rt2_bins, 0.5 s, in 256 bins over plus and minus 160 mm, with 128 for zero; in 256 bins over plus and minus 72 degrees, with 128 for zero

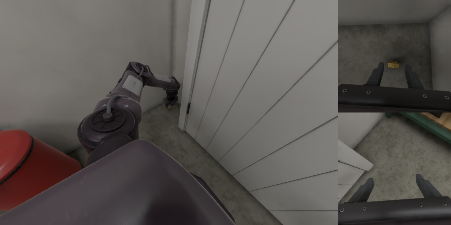R 316 -483 276, 35 -35 -87, -70 -71 0, 92. L 491 612 60, 12 30 -95, 99 -11 9, 46. Base. Head 54 49. Camera 97 64 740, 38 54 -75, 81 -58 0

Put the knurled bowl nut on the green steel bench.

0 128 128 128 128 128 128 42 129 129 103 128 128 128 149 128 128 128 128 128
